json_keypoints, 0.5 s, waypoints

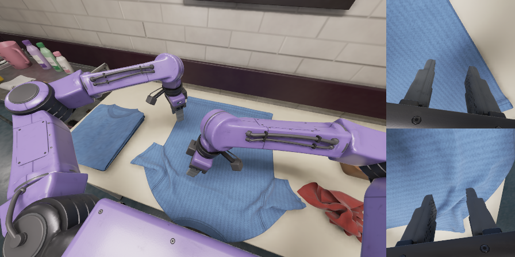R 303 76 116, -8 28 -96, -100 -1 8, 42. L 497 207 132, 5 -2 -100, 70 71 2, 42. Base. Head 17 52. Camera 122 22 555, 59 18 -78, 29 -96 0
{"right": {"points": [312.4, 42.9, 230.9, 333.6, 76.9, 113.5, 271.5, 76.0, 118.6]}, "left": {"points": [492.1, 209.3, 251.6, 519.5, 229.0, 132.3, 475.5, 184.7, 131.2]}, "base": [0.0, 0.0, 0.000], "head": [0.299, 0.899]}

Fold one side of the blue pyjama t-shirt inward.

{"right": {"points": [314.8, 165.9, 193.4, 342.6, 228.2, 89.9, 280.3, 227.8, 91.7]}, "left": {"points": [616.8, 225.1, 201.4, 675.0, 248.8, 94.5, 659.7, 188.4, 91.0]}, "base": [-0.1, 0.0, 0.000]}
